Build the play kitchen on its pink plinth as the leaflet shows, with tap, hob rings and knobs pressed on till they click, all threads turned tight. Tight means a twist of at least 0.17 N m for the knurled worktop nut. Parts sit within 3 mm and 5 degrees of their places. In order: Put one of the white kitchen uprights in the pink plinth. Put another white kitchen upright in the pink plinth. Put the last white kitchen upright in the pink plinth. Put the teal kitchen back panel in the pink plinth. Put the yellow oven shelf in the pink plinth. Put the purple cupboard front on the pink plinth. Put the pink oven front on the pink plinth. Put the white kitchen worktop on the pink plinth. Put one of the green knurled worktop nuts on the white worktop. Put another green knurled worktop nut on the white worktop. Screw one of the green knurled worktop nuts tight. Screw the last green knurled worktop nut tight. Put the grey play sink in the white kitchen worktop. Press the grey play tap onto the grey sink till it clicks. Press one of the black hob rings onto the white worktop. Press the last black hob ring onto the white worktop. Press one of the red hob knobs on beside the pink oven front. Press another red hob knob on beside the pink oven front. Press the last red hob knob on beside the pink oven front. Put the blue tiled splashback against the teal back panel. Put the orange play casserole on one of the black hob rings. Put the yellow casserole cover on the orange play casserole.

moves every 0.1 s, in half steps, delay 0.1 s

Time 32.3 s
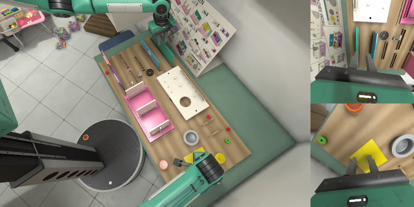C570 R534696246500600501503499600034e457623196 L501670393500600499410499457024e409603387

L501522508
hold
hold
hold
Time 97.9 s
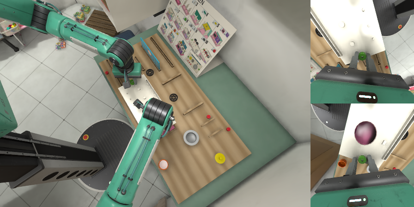C570 R497673285501600501534499594033e457625200 L465673337500600500401500511023e384617383

R499498502502572501500 L498498499500614500500
R497498500501612498500e419530547 L497498500500614500496
R499498502501618498500 L498498499500614500500
R499498502502618501495 L498498499500614500500e538454536
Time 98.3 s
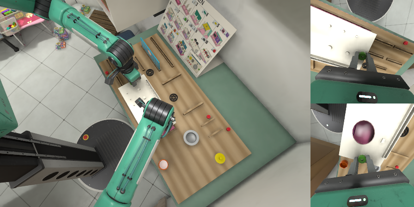C570 R497673285500600500560500580024e451627203 L465673337500600500442500581023e391608393

R499498502503618500500 L498498499500612500500
R499498502501618498500e413514582 L498498499500612500500
R500498503501620498500 L498498499500614500500
R500498503501618498500e425500593 L498498499500612500500
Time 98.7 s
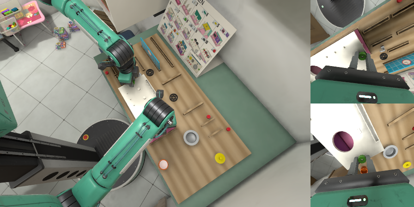C570 R497673285500600500600500504024e432631219 L465673337500600500525500597023e398598400

R502498501501610498500 L498498499500604500500
R502498501501570498500 L500498500500566500500
R502498501501526498500 Le512486504
hold
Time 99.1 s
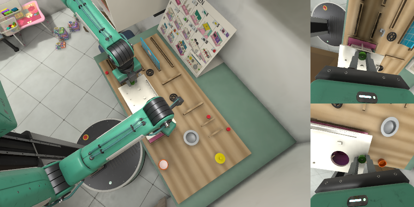C570 R497673285500600500577500436024e418631236 L464673337500600499582501557023e405591403

R502500501501502498500 L498498499501500498500
hold
hold
R502498501501454498510e531506458 L500498500500548500500
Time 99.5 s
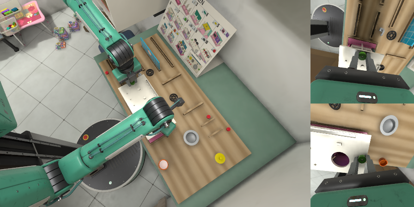C570 R497673285500600500576500435024e418630237 L464673337500600500583500556022e405590403

R502498501501408498508 L500498500500596500500
R501500498500392500500e573504413 L500498500503612500500
R500500497500390500500 L500498500501614498500
R498498496500390500500e582492421 L500498500500612500500
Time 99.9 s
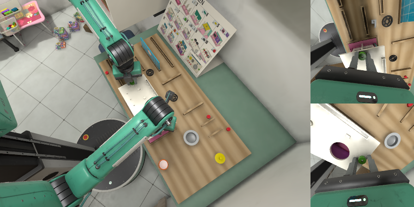C570 R497673285501600500599500485032e428632223 L464673337500600500600500502022e410584405

R497498498500390500500 L500498500501614498500
R498498499502390501500 L500498500501614498500
R498498499500390503500e592474441 L500498500500614500500e541452496
R498500499500390500500 L500498497500614500500
